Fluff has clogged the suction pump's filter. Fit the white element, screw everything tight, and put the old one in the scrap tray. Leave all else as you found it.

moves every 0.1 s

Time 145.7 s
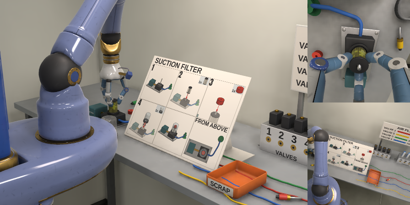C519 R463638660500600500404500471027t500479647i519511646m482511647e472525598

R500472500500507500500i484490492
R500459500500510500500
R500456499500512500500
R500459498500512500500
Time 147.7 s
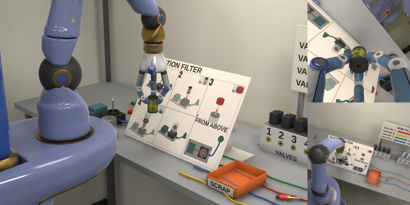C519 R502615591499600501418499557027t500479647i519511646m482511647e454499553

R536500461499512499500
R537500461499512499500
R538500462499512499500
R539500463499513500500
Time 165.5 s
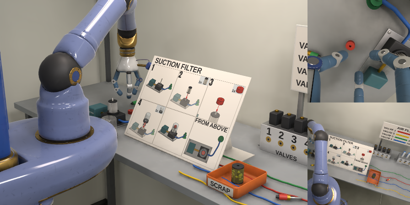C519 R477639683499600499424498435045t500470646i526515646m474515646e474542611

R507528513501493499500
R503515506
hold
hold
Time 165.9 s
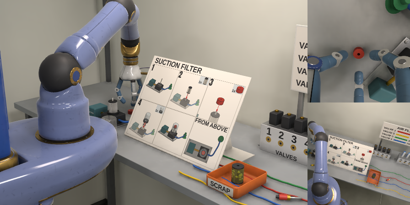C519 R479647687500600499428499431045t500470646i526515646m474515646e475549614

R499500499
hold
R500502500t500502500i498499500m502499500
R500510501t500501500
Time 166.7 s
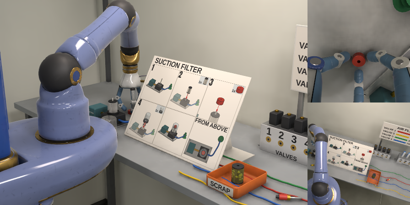C519 R479656687500600499428499431035t500474646i522512645m478513646e475554616

R500503500501500500500t500502499i497498499m503498499
Rt500507498i492495497m509495497
Rt500499501i502501501m498501501
Rt500499502i502501502m498501502
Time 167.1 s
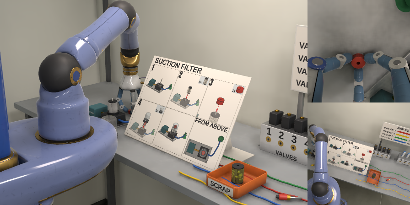C519 R479657687500600500428500431025t500478645i517510644m483510644e475554616

Rt500501502i500501503m500500503
Rt500504500m503499501
Rt500506500i496498500m505498500
Rt500505500i495497500m505497500
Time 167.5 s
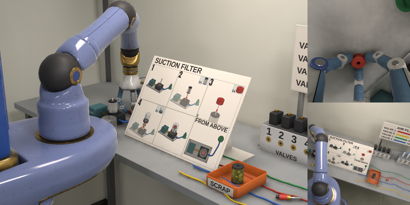C519 R479657687500600500428500431025t500480647i518511647m483510647e475554616

Rt500505500i495497500m505497500
Rt500501499i498499499m502499499
Rt500506497i493495496m508495496
Rt500511495i487492492m514492492
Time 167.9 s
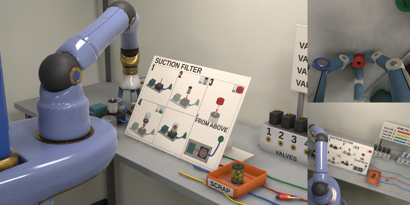C519 R479656687500600500428500431021t500481647i516510647m484509647e475554616

Rt500514493i483490490m517490490
R500498500500499500500t500513494i484491491
R500490500500495500500m515491491
R500479499500491500500
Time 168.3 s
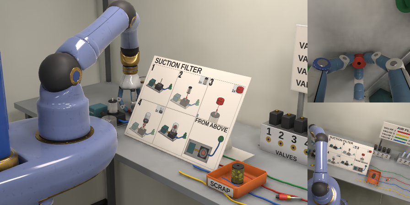C519 R479655687500600500430500429019t500482646i516509646m485508646e476553616

R499465498500485500500
R497455495500481500500
R493452487500479500500
R488454479500479501500
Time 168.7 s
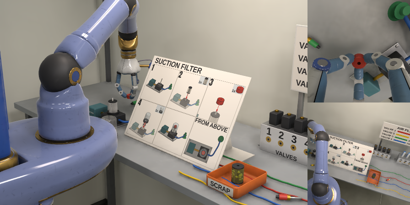C519 R477637684500600501451501413019t500482646i516509646m485508646e476542610

R483460471499479501500
R480467465499479500500
R477477461499479500500
R477488461499480501500
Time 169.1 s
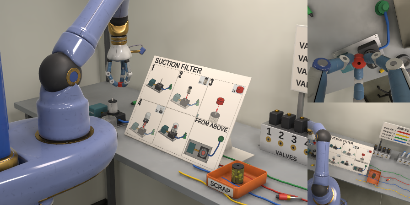C519 R469623670501600501481501402019t500482646i516509646m485508646e475526597

R482499469499483501500
R488505479499488501500
R493505490499494501500
hold
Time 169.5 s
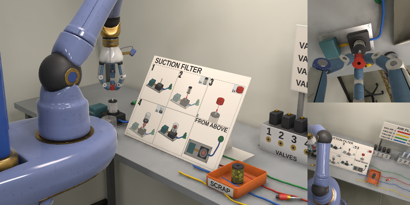C519 R463624661500600501499501400019t500482646i516509646m485508646e474520591

R500500499
hold
R500502500
R500511499
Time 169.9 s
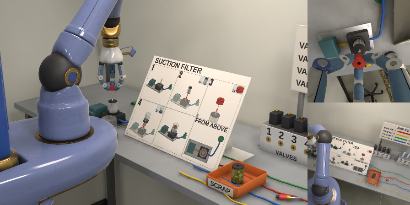C519 R463624660500600500499500400019t500482646i516509646m485508646e475521591

R500519498
R500519499
R499515500
R500508500
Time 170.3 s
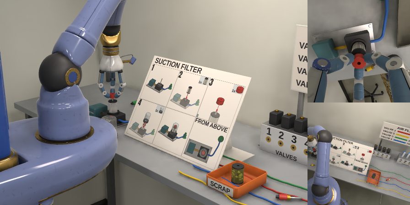C519 R463632660500600500499500400019t500482646i516509646m485508646e476524594

R500502500
hold
hold
R500503500i484490491m516492491
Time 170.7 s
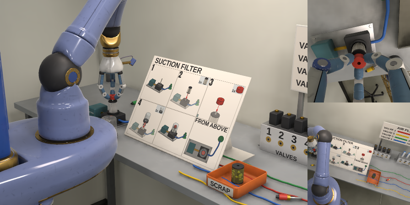C519 R463633660500600500499500400019t500482646i516509646m485508646e476524594

R500505500
R500504499
R500501500500503500500
R500501500500523500500
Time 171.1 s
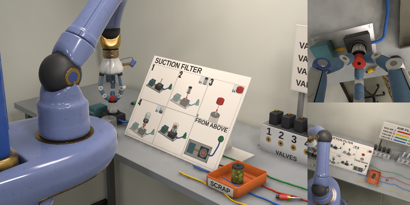C519 R463634660500600500493500400019t500483646i516509646m486509646e476524595

R500501501500544500500
R500501501499554499500
R500501501499556499500
R500501501500556500500
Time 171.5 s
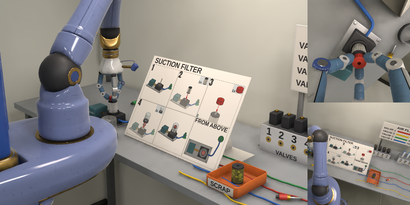C519 R463634660500600500425500434019t500483646i517508646m486509646e470522596

R501501501500557500500m514491492
R501501501500557499500
R501501501500556499500
R501501500500556500500
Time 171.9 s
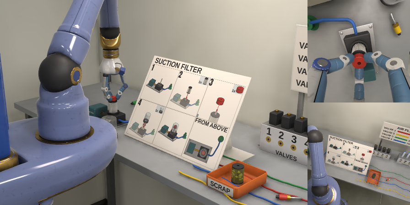C519 R463634661500600500401500513019t500483646i517508646m486509646e463520598

R501501500500556500500
R501501500499556500500
R500501500499556499500i483492491m513491492
R500501500500556499500
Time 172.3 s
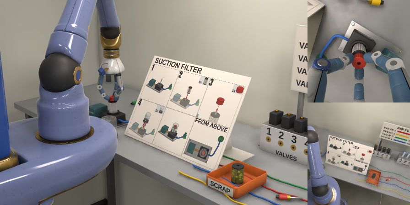C519 R463634661500600500443500582019t500482646i516509646m486509646e456519599

R500501500500557499500
R500501500500557500500
R500501500500556500500
R500501500500556499500
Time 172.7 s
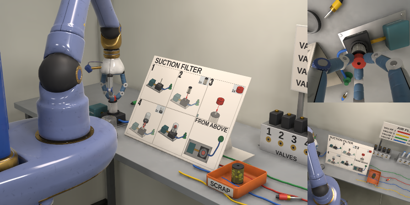C519 R463634660500600500522500597019t500482646i516509646m486508646e450519600

R500501500500556499500
R500501500500557499500
R500501500500557499500
R499501500500556499500
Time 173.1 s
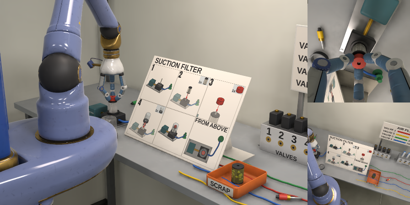C519 R463634660500600500588500548019t500482646i516509646m486508646e443519602

R499501500500556500500
R500501500500556500500
R500501500500557499500e479505505
R499501500500557499500
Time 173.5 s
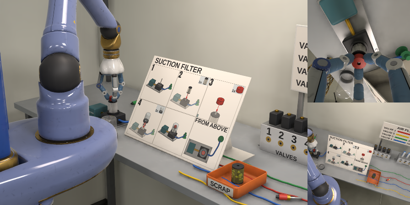C519 R463634660500600500594500467019t500483646i516509646m485508646e436520603

R499501501500557499500
R500501501500556499500
R500501501500556499500
R500501501500556500500
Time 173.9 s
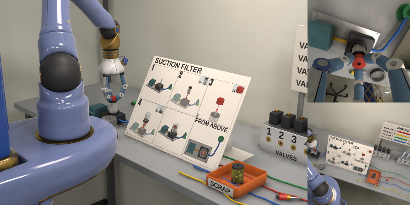C519 R463634660500600500539500408019t500483646i516510646m485509646e429523605

R500501501500557500500
R500501501499557499500
R500501501499553499500
R500500501500533500500
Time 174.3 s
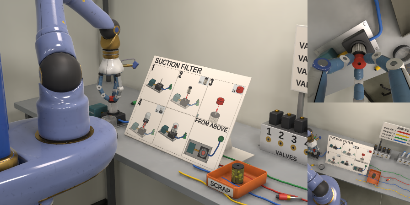C519 R463634660500600500463500407019t500483646i516510646m485509646e422526607

hold
R500501501500502500500
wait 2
Rt500509496i487493493m511493494
Rt500503499i496497498m504498498
Rt500499500i501500500m499500500
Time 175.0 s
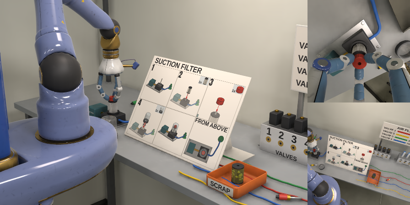C519 R463634660500600500459500409021t500482646i517510646m485510646e421527607

Rt500498500i501500500m499500500
Rt500498500i501501500m498500500
R500500500t500498500i501501500m498501500
Rt500495500i504502500m495503500
Rt500495500i504502500
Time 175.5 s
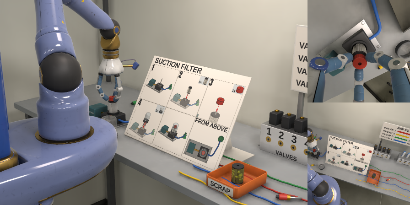C519 R463634660500600500459500409029t500478646i520512647m481511646e421527607

Ri503501500
Ri501500500
R500500500500496500500
R501500500500477500500
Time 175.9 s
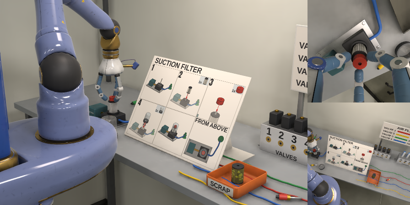C519 R463634661500600500466500406034t500476646i522513647m479513646e421527607

R501500499500456500500
R501499499500447501500
R501499500500445501500
R501500500501444500500
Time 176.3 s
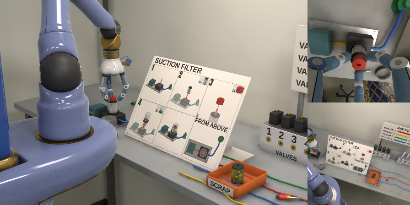C519 R463634660500600500543500410034t500476646i522513647m479513646e428524606

R500500500501445501500e513494496
R500499499500444501500
R500499500500445500500
R500499500500445500500
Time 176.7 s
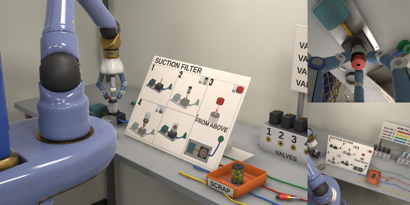C519 R463634660500600500596500471034t500476646i522513647m479513646e434521604

R500500500500445501500
R500500500500445501500
R500500500500445501500
R500499500500445501500
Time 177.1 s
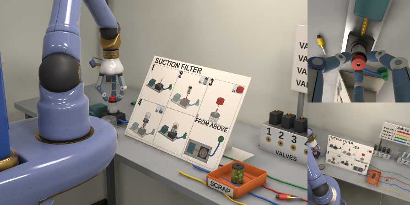C519 R463634660500600500585500552034t500476646i522513647m479513646e441519602

R500499500500445501500
R500499500500445501500
R500500500500445501500
R500500500500445501500
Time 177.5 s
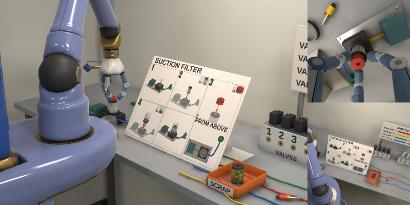C519 R463634660500600500518500598034t500476646i522513647m479513646e448519601

R500500500500444501500
R500499499500445501500
R500500499500445500500
R500500500501445500500
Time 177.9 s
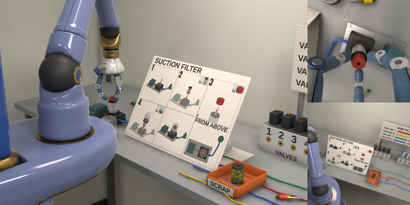C519 R463634660501600500440500580034t500476646i522513647m479513646e455519599

R500500500500445501500
R500499500500444501500
R500499500500444501500e513502497
R500500500500444501500
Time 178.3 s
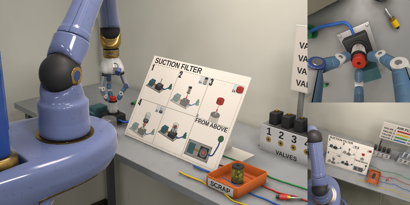C519 R463634660500600500400500507034t500476646i522513647m479513646e462520598

R500500500500445500500
R500500500501446500500
R500499499501445501500
R500499499500444501500
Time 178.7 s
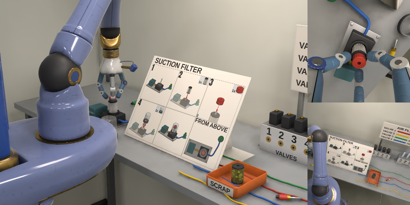C519 R463634660500600500428500431034t500476646i522513647m479513646e469521596

R500500500500445500500
R500500501500446500500
R500500500500449501500
R501499500500468501500
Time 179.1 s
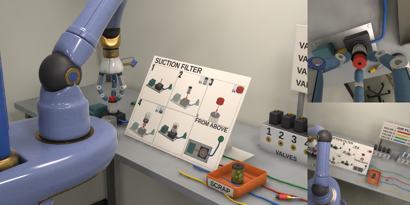C519 R463634660500600500495500400034t500476646i522513647m479513646e476525595

hold
R500500500501498500500
hold
hold
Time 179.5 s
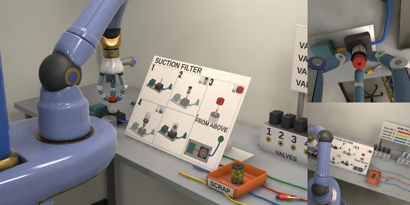C519 R463634660500600500500500400034t500476646i522513647m479513646e477525595

Rt500502500i498499500m502499500
Rt500504500i496497500m504497500
hold
Rt500504500i496497500m504497500
Rt500504500i495498500m504498500
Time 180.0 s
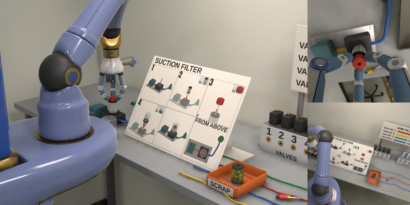C519 R463634660500600500500500400025t500480646i518510647m482510646e477525595

Rt500504500i495498500m504498500
Rt500504501i499500500m499500500
Rt500502499i495497498m505497498
Rt500507496i489494494m512493494
Rt500511493i483490490m518490490
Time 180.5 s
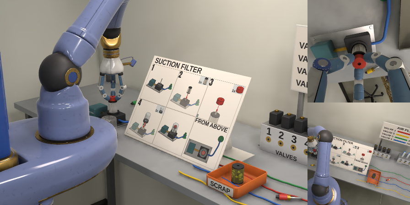C519 R463634660500600500500500400020t500483646i516509647m484509647e477525595

R500500500500504500500t500512494i483491490
R500499500499523500500t500511495
R500499500499544500500
R500499499500554499500
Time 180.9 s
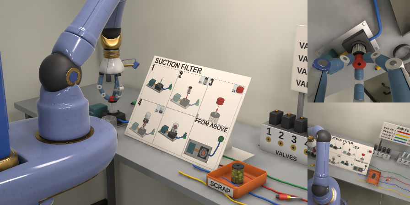C519 R463634660500600500457500410019t500483646i516508646m485509646e475524595

R500499499500555499500i483493491
R500500500500555499500
R500499500500555499500
R500499500500556500500
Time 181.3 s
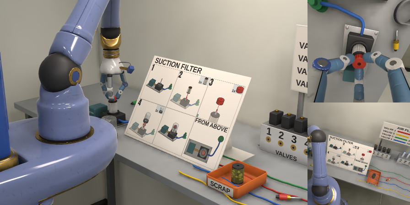C519 R463634660500600500404500472019t500483646i516508646m485509646e467521596

R500500500499556500500
R500500500499555499500
R500500500500555499500e480496504
R500500500500556499500i482494491m515490491
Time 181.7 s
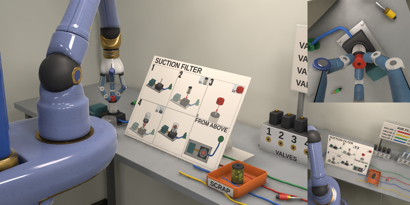C519 R463634660500600500415500553019t500483646i516508646m485509646e460519598

R500500501500556500500
R500500501500555500500
R500500501500555499500
R500500501499555499500
